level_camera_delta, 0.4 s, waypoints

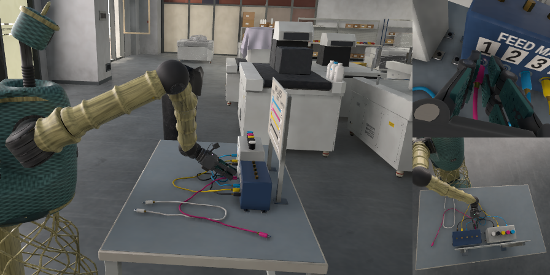R 135 653 1535, 86 51 -4, -5 0 -100, 14. Base. Camera 726, 1 30 95, 100 -3 0

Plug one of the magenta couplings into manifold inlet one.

R511499500500500500486 B500500500
